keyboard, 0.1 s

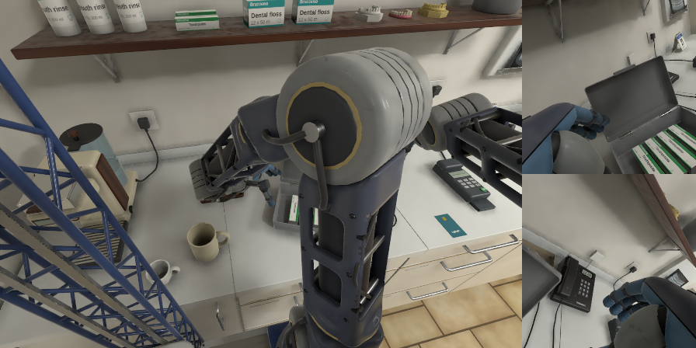R 337 365 455, 5 98 21, 41 -21 89, 53, tips 13 7 105, 18 73 105, 3 73 105, -10 73 102. L 35 472 430, 55 84 1, -20 14 -97, 81, tips 13 10 104, 18 -88 105, 3 -89 105, -10 -88 102. Camera 686, 0 70 71, 100 0 0

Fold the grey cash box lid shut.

R> a12 f6 w18 q3 L> a4 f13 w1 k1 q3 l2
